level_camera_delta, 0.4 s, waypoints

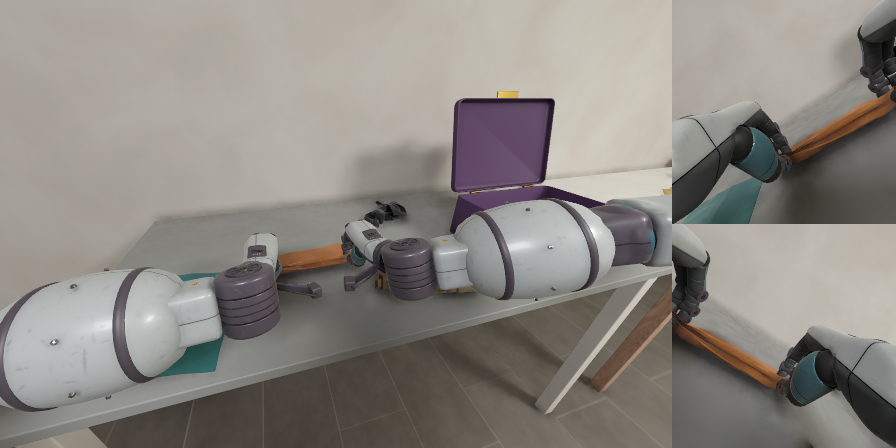R 40 373 529, -16 83 53, -23 -56 80, 0, tips 23 53 151, 30 70 154, 6 65 152. L -163 372 471, -15 83 53, 23 55 -80, 0, tips 22 -53 151, 30 -72 154, 7 -68 152. Base. Head -16 28. Camera 1209, 0 47 88, 100 0 0

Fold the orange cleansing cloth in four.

R502505496501500500500t502519492i499484493m500498499 L501505495501500501500t502482492i499515495m499503499 B500500500
